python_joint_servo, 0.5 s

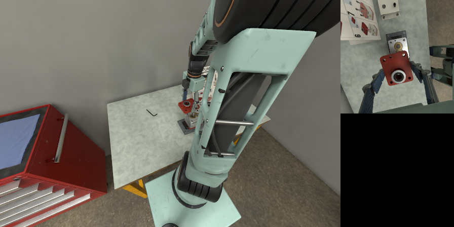R joints 41 8 14 118 -2 55 61, 373 -176 204, 0 0 -100, -100 -7 0, 84. Torso joints 379. Base. Camera -8 104 662, 59 -25 -76, -39 -92 0
arm.servo_j([0.708, 0.132, 0.250, 2.055, -0.036, 0.962, 1.057])
arm.gripper.move(0.084)
torso.move(0.379)
base.move(0.000, 0.000, 0.000)

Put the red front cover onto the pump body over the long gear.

arm.servo_j([0.773, 0.167, 0.183, 2.039, -0.034, 0.941, 0.994])
arm.gripper.move(0.074)
